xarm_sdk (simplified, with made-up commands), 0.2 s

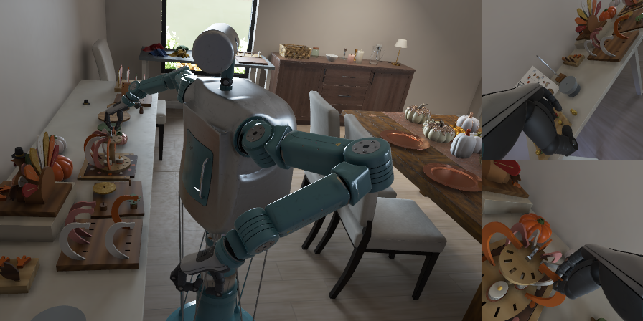R 208 -774 174, 6 -2 -100, 96 -29 6, 1, tips 15 38 124, 24 54 125, 6 53 125. L 318 453 282, 0 0 -100, -82 57 0, 20, tips 17 -22 106, 17 -71 108, 6 -44 74. Base. Camera 601 1005 907, -49 -76 -43, -86 49 11
right.set_servo_cartesian([207.6, -773.9, 173.7, 176.4, 0.0, 73.4])
right.set_gripper_position(5)
right.move_thumb(14.8, 38.0, 123.9)
right.move_index(23.7, 54.1, 125.4)
right.move_middle(5.8, 53.1, 125.1)
left.set_servo_cartesian([318.2, 453.0, 281.9, 179.9, -0.3, -124.9])
left.set_gripper_position(178)
left.move_thumb(16.7, -22.4, 106.1)
left.move_index(16.8, -71.2, 107.6)
left.move_middle(6.2, -43.7, 74.4)
base.move(0.0, 0.0, 0.0)

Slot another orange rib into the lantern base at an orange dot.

right.set_servo_cartesian([207.7, -773.8, 168.1, 176.4, -0.1, 73.4])
right.set_gripper_position(0)
right.move_thumb(14.3, 47.0, 120.9)
right.move_index(22.7, 50.1, 124.1)
right.move_middle(5.5, 47.3, 122.3)
left.set_servo_cartesian([318.1, 452.9, 282.0, 179.8, -0.3, -124.9])
left.set_gripper_position(176)
left.move_thumb(16.9, -21.6, 106.2)
left.move_middle(6.2, -43.3, 73.7)
